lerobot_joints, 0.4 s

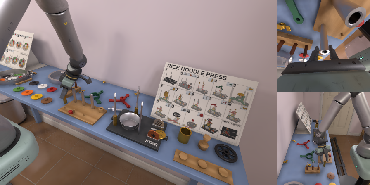R joints 20 30 23 126 19 41 45, 392 85 56, -23 39 -89, -87 -50 0, 34. Torso joints 517. Base. Camera -41 -518 490, 80 31 -51, 41 -91 9
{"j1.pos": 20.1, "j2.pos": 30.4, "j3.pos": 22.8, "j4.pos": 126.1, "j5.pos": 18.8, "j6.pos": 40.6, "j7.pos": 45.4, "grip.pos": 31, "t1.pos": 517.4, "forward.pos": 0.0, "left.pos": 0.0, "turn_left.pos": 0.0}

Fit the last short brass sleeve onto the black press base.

{"j1.pos": 20.1, "j2.pos": 29.6, "j3.pos": 22.9, "j4.pos": 126.1, "j5.pos": 18.9, "j6.pos": 41.3, "j7.pos": 45.5, "grip.pos": 0, "t1.pos": 517.5, "forward.pos": 0.0, "left.pos": 0.0, "turn_left.pos": 0.0}
